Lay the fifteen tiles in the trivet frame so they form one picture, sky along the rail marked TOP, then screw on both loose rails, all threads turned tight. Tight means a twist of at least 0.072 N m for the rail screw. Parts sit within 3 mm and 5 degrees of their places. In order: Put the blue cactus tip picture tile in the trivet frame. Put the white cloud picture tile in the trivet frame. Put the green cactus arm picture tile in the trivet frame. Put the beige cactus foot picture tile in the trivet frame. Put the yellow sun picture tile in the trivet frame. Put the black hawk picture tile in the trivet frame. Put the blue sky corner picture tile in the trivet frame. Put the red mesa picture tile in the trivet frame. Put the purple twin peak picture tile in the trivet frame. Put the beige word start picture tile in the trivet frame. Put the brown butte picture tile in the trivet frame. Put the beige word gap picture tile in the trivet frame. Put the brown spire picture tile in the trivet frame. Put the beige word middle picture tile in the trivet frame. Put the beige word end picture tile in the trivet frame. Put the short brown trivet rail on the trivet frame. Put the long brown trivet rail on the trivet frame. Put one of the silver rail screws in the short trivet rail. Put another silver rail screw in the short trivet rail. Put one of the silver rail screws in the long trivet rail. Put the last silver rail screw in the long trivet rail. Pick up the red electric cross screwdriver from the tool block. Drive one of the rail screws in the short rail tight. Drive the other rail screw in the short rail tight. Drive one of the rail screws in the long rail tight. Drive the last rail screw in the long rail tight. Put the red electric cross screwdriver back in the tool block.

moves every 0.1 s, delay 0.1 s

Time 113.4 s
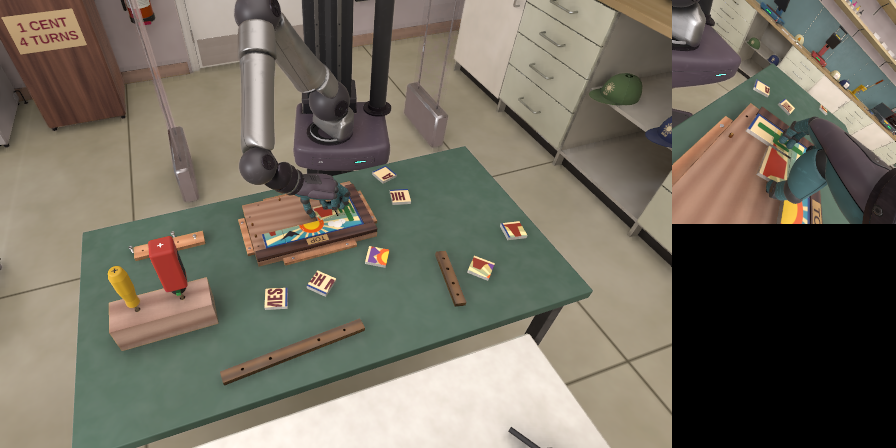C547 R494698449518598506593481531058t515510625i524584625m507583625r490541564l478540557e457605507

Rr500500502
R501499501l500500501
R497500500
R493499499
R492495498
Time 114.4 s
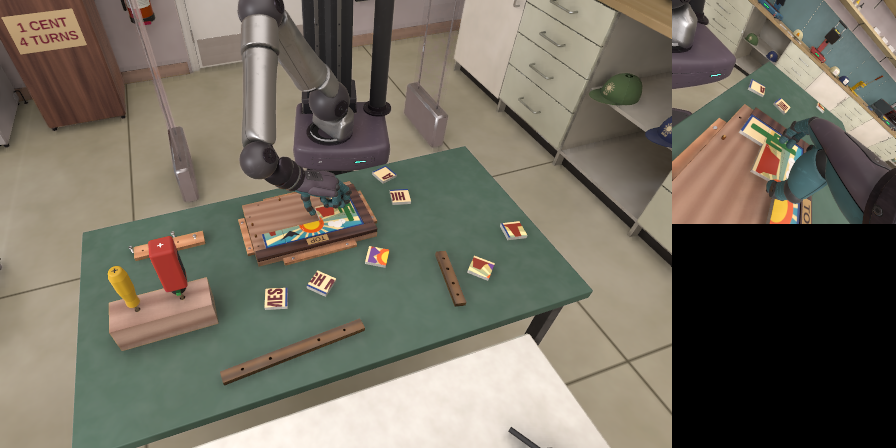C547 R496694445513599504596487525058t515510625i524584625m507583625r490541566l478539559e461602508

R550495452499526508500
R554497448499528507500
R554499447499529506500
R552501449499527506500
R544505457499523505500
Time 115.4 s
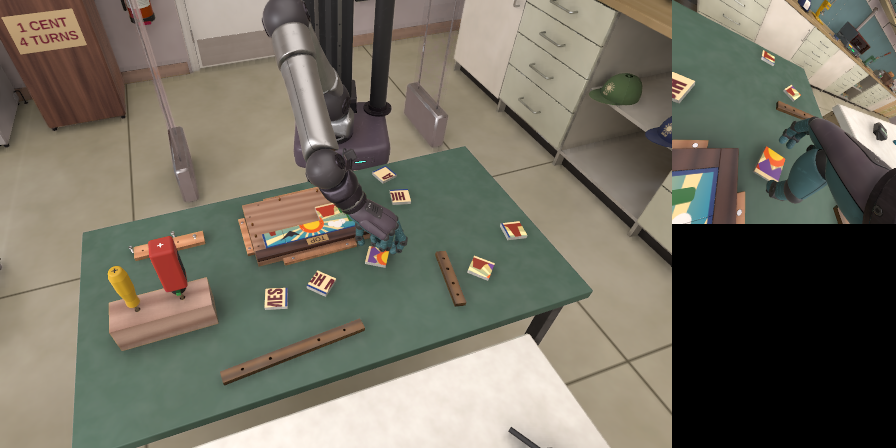C547 R523696417500600500597500476058t515510625i524584625m507583625r490541566l478539559e473603496

hold
hold
R499499501
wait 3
R499508501
R499517501
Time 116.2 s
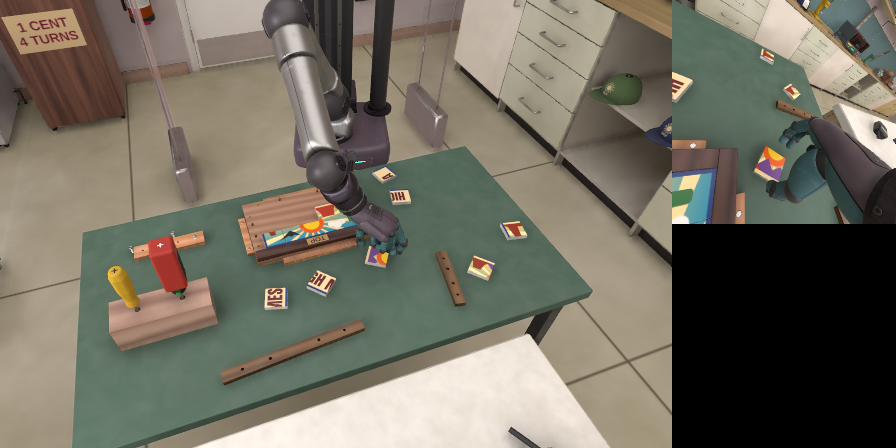C547 R523697417500600500597500476058t515510625i524584625m507583625r490541566l478539559e473604495

R499523501
R500523501
R500516501
hold
hold
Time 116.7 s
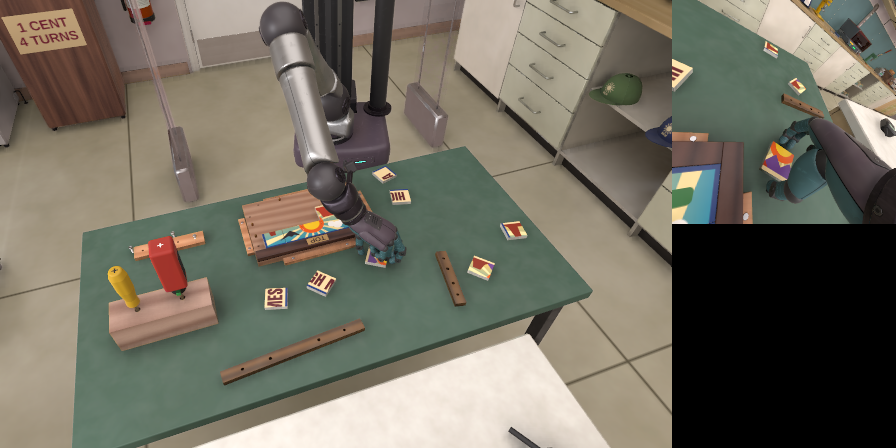C547 R523704417500600500597500476058t515510625i524584625m507583625r490541566l478539559e472606492

hold
Rt500506500i500494500m500495500
Rt500510500i500490500
Rt500504500i500495500
Rt500504500i500495500m500495500
Rt500499500i499500500m500495500
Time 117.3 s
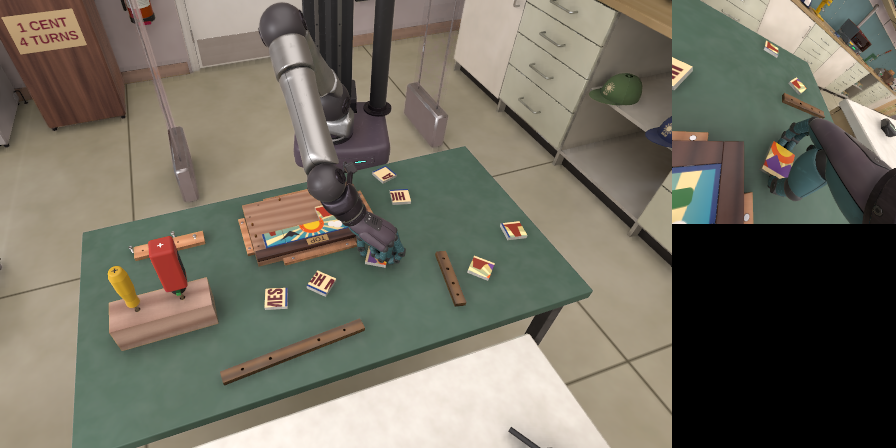C547 R523704417500600500597500476047t515516625i524577626m507578625r490541566l478539559e472606491

Ri499499500m499500500
Rt500506499i499497499m500499499r500500499
Rt501513498i500494499m500497499r500500497l500500498
R499498501t501515498i500493499m500494499l501500497
R499488501r500500497
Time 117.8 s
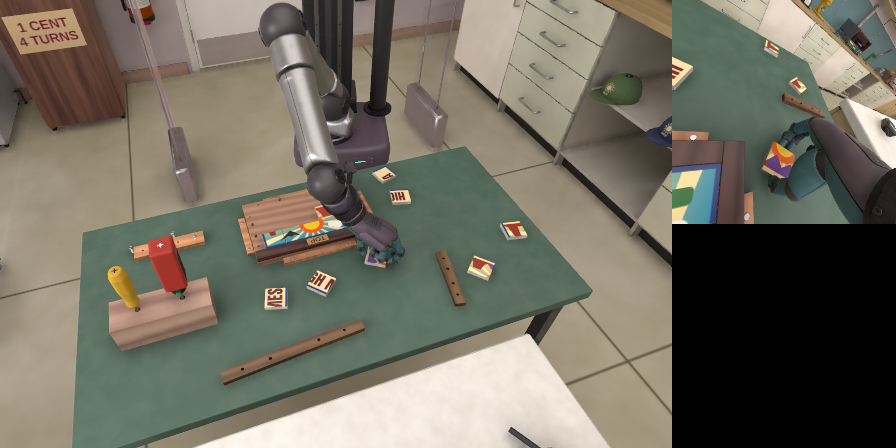C547 R523704417500600500597500476044t515518624i524576625m507577625r490541564l478539557e472606491

R497476503500501500500t501514498i499491499m499492499r500500497l501501498
R485466512499509500500l501500498
R470464523499519500500r500500497l500500498
R454472536500530500500m500493498l500500498
R442484545500538500500r500500497l500500498
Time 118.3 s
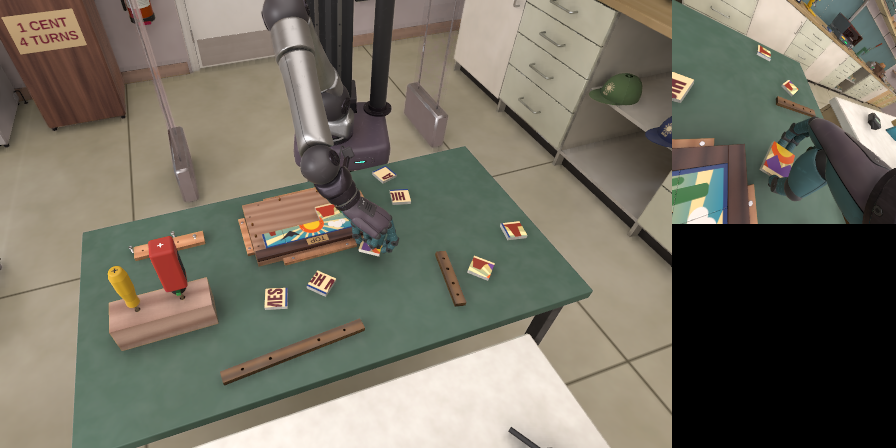C547 R516694422500600500592500462043t515517624i524576625m506576625r491540560l479540554e474599505

R435493550500543500500
R432499552500545500500r499501498l500501498
R432500552500545500500
R434501551501543500500
R443503545501538500500r500501499l500501499
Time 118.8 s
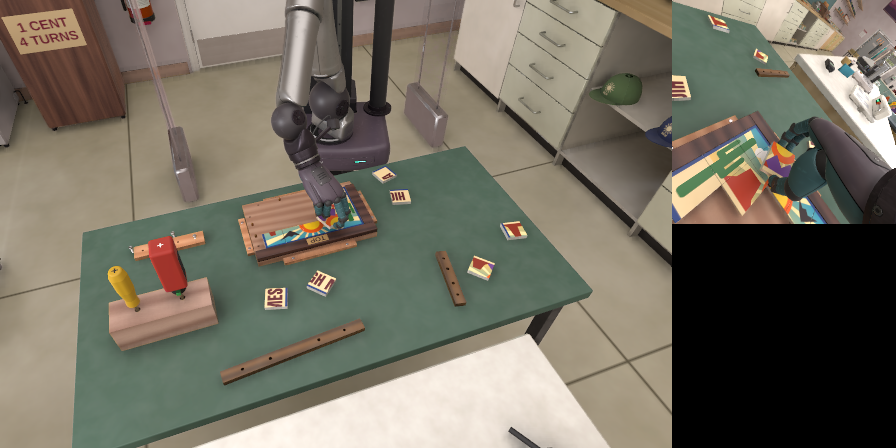C547 R491693441500600500557500418043t515517624i524575625m506576625r490541557l478541552e489590532

R454506536501531500500
R470508524500520500500
R483508513t500515497r500501499
hold
hold
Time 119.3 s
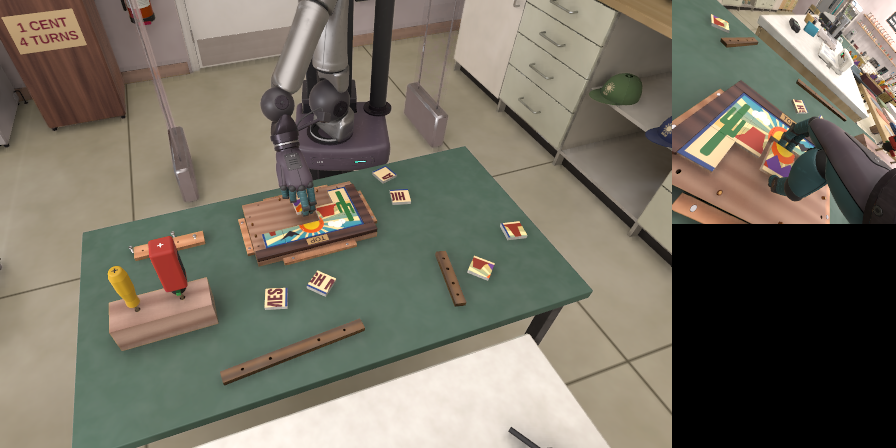C547 R479695450501600500532499405043t515517624i524575625m506576625r490542556l478542551e497590538

hold
hold
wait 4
R500504500500501500500
R501508500
R502512501
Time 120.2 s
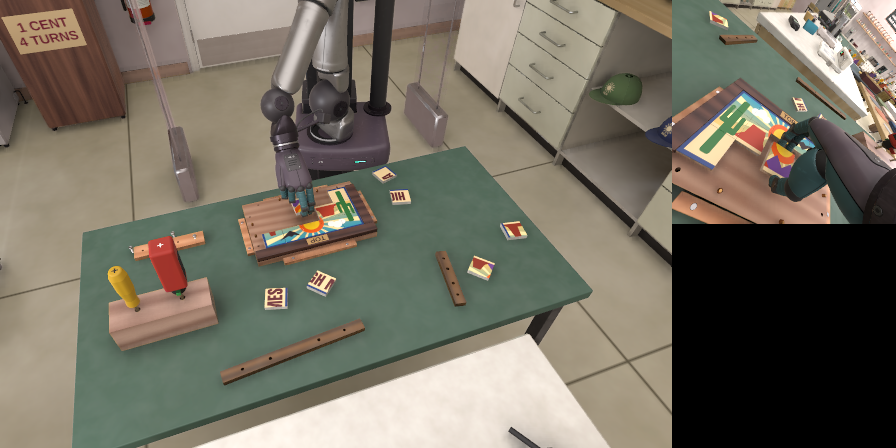C547 R479696450500600500532500405043t514517624i524575625m506576625r490542556l478542551e497590538

R502513501
R503512502
R503508502
R503504502
hold
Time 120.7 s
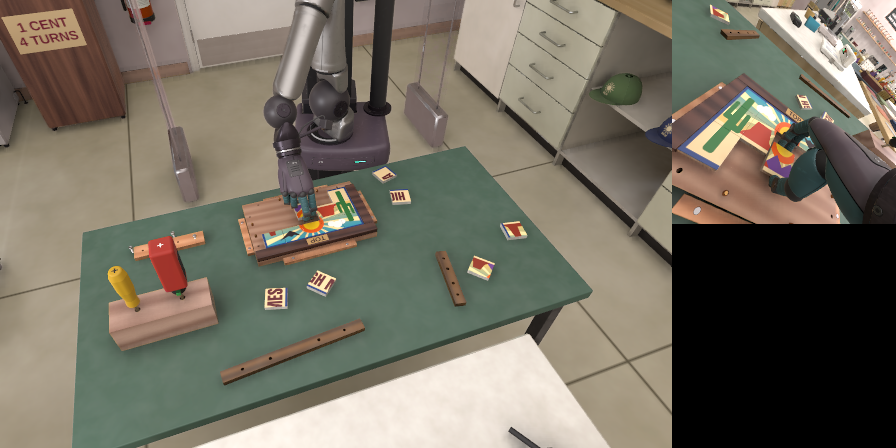C547 R480700451500600500531500405043t514517624i524575625m506576625r490542556l478542551e494590536

hold
Rt502515498i500493499
hold
hold
R500500501t501508499i500496499m500497499
R500500502t499500500i499500500m500500501
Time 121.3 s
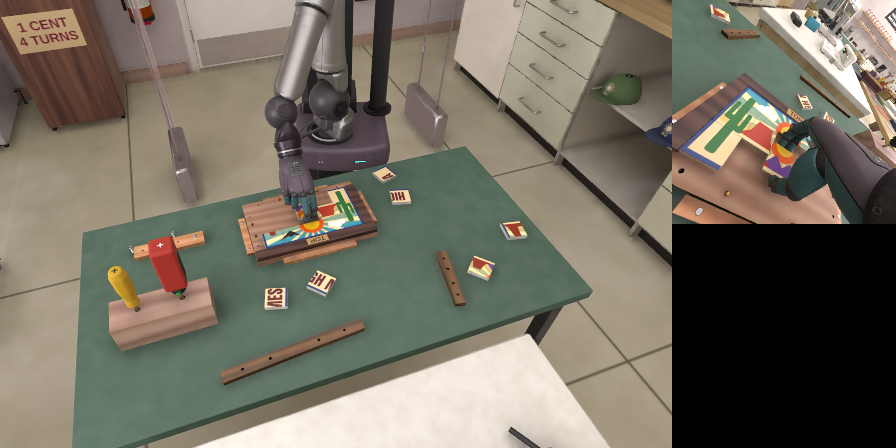C547 R481700451500600500531500405044t515517624i524576625m506576625r490542556l478542551e494590536

R500499502498500499500t500498500i500502500m500502500
R500498503495500498500t500496500i500504500m500504500
R500496502490500497500t500494500i500508500m500507500r500499502l500499501
R500495501487499496500t501493500i500506500m500506500r500497503l500499503
R500495497486499496500t501495500r500498506l500499503
R501496494489500496500t501499500r500499504l501498506
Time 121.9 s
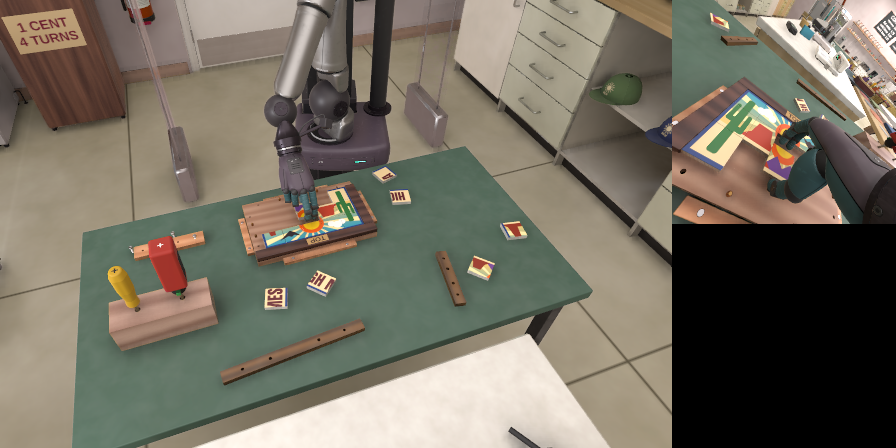C547 R481699451503599490531490406058t515510624i524583625m506583625r490540558l478541553e496590537

R503497489493500497500t500501500r500500503
R504499487r500500502l500500503
R505499486498500500500r500500502l500500502
R505500488r500500502l500500502
R504499491r500500502
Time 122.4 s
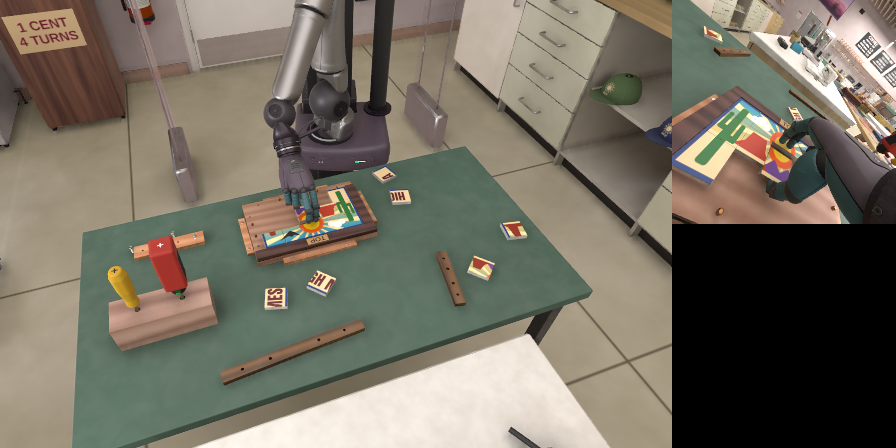C547 R482698446506598482531481407059t515510624i524583625m506584625r490540563l478539558e493590535

R502500493r500500502
Rt500501500r500500502
R500500499
R499500504
R497499508
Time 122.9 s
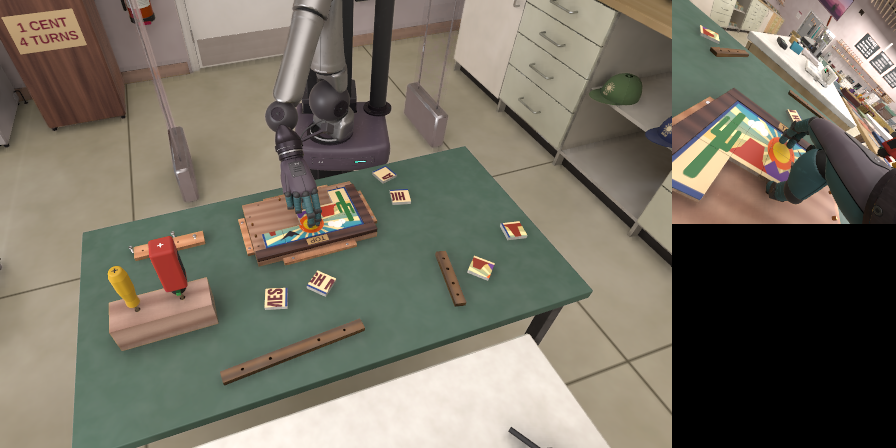C547 R483698444506598482531481407060t515509624i524583625m506584625r490540566l478539560e492590535

R497495509t500502500
R498490509500499500500
R508485508503494501500t500500499
R520482509506486502500t500499500
R536485513508476503500t500499500
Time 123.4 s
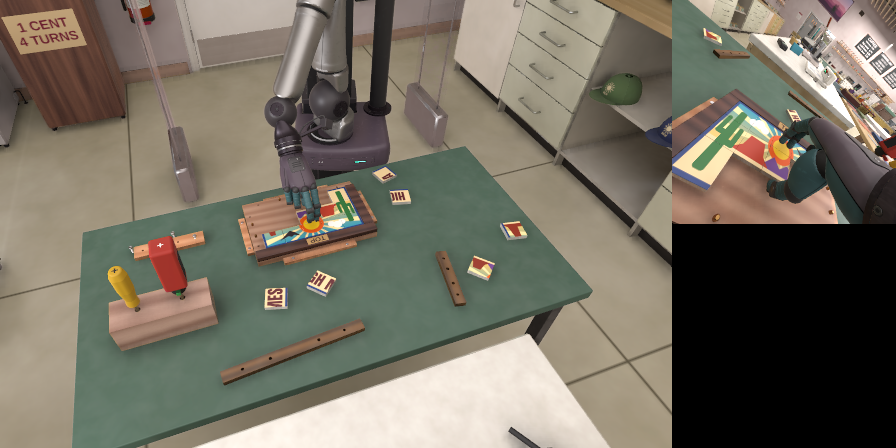C547 R484696447506598483534482408058t515511624i524583625m506584625r490540566l478539560e497590538

R549490517507468504500
R557496521506462503500
R561498522504460503500
R563499523503458503500
R564499523503458503500
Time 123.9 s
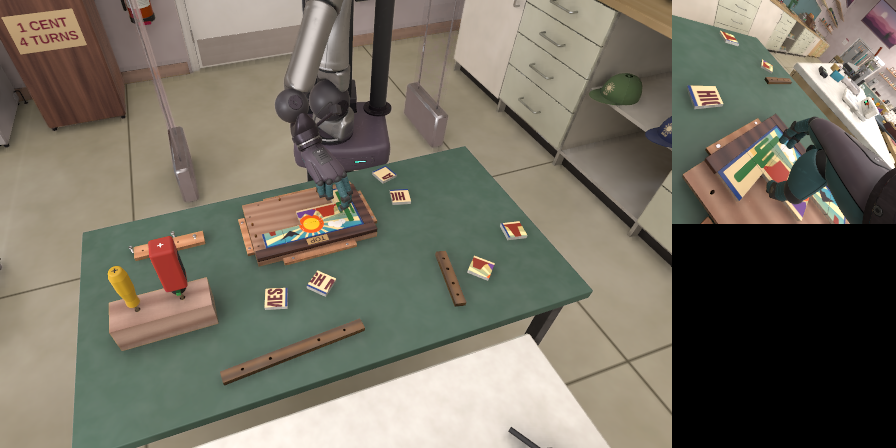C547 R503693454506600494570492429059t515510624i524583625m506584625r490540566l478539560e499590540

R565499524502458503500
R565500524502458503500
R564500524502458503500
R562502523501460503500
R554505520501465503500
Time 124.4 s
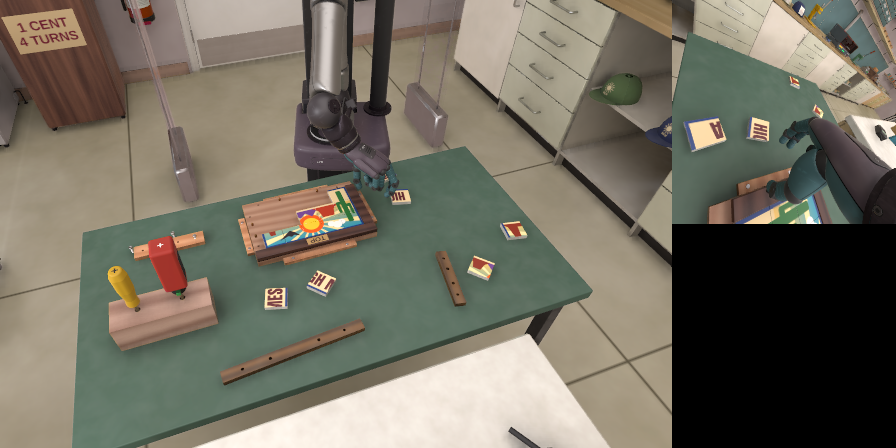C547 R528693463502600499597497477059t515510624i524583625m506584625r490540566l478539560e494590536

R543510516500472502500
R527511510500482501500
R514509505
R505506502
Re494501495
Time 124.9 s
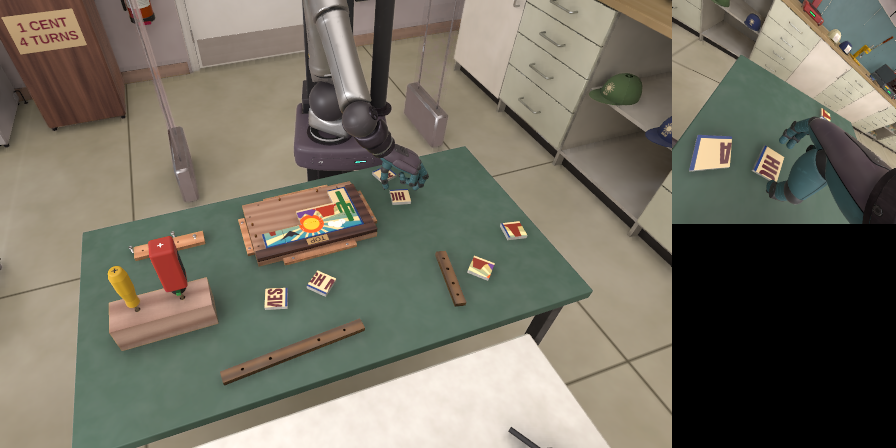C547 R541696467500600500600500506059t515510624i524583625m506584625r490540566l478539560e490591527

hold
R499500501
hold
hold
hold
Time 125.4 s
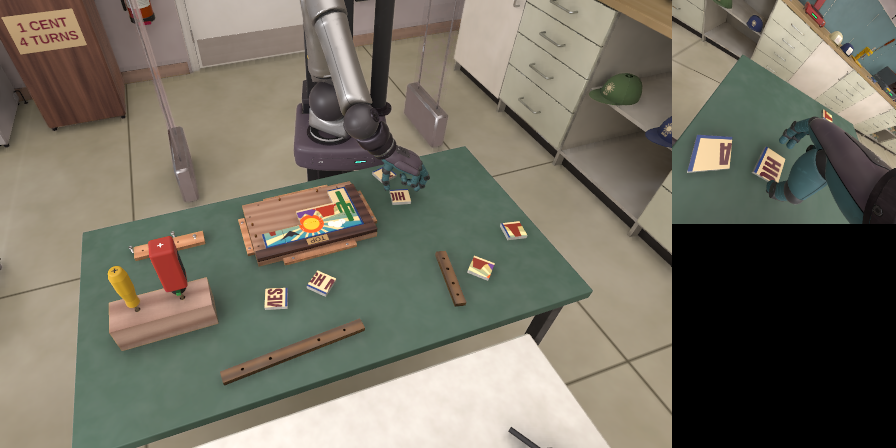C547 R541697467500600500600500507059t515510624i524583625m506584625r490540566l478539560e488591526

R499508501
R499517501
R499523501
R499523500
R499516500
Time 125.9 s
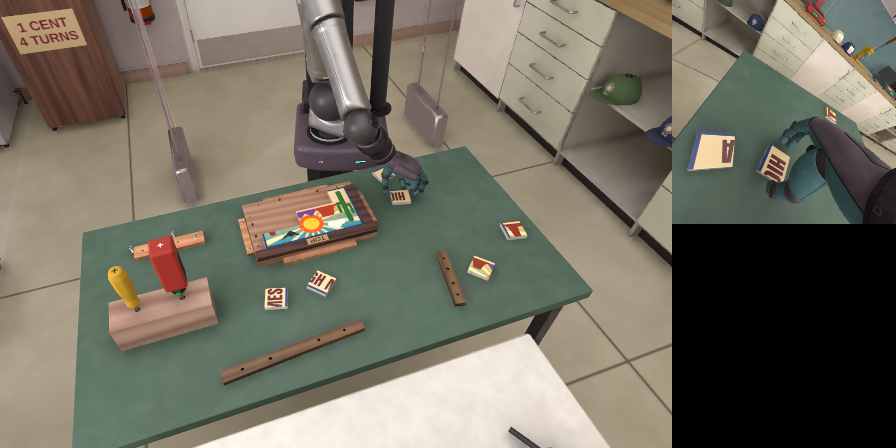C547 R541702467500600500600500507059t515510624i524583625m506584625r490540566l478539560e485592521

R499509501500499500500
hold
hold
hold
Rt500505500i500494500m500494500
Ri500490500m500490500
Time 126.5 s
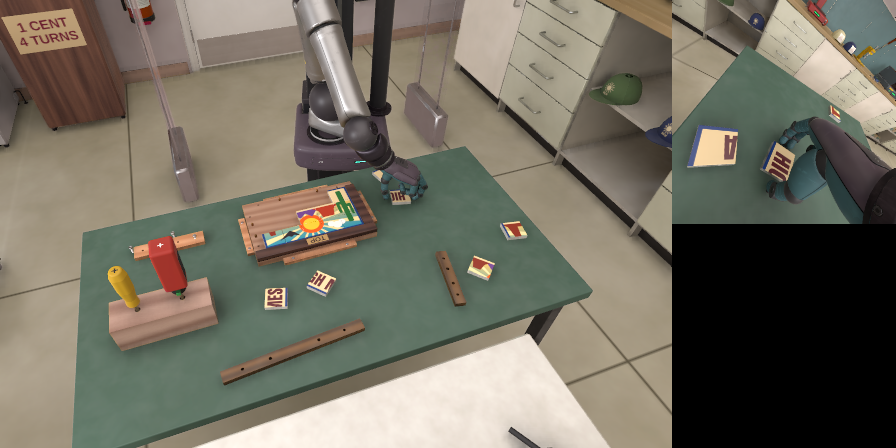C547 R541704467500600500600500508059t515510624i524583625m506584625r490540566l478539560e484593518

Rt500505500i500495500
Rt500504500i500495500m500495500
Rt500504500m500498500
Rt500503500
Rt501508499i500496499m500496499r500501498l501500498
Rt501514498i499494499m500493498r500500497
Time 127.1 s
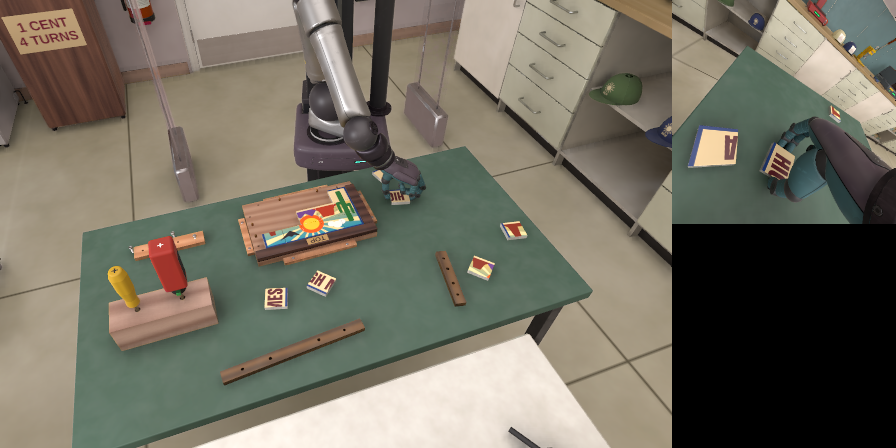C547 R541704467500600500600500508046t515514624i524575626m506575625r490540566l478539560e484593518

R500499501i499494499l501500497
R500490501t501515498i499492499m500492498r500500497
R498480500m500491498r500500497l501500497
R487468498500499500500r500500497
R473463497500497500500m500492498r500500497l500500498
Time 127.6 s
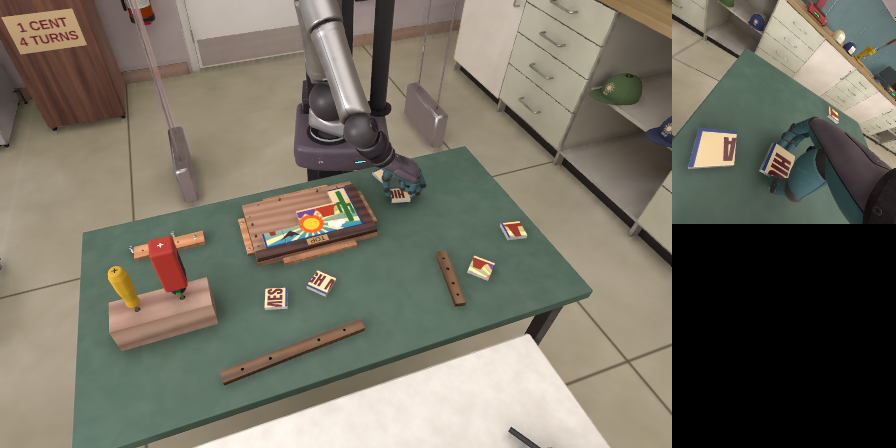C547 R541701467500600500600500508043t515516624i524574625m506574625r490540562l479539556e485592520

R454470495500495500500t500515498r500500497l500500498
R438481493500493500500
R428492491500491500500r500501498l500501498
R422497490500490500500
R421499491500490500500
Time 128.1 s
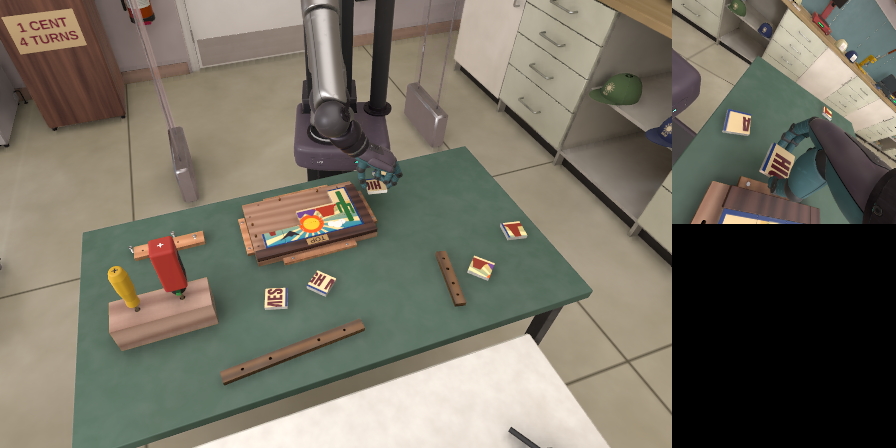C547 R519692464500600500599500517043t515516624i524574625m506574625r491541558l479540552e487591528

R421500491500490500500r499501499l500501499
R423501491501491501500
R428502492501491501500
R440505493501493501500r500501499l500501499
R454508495500494501500
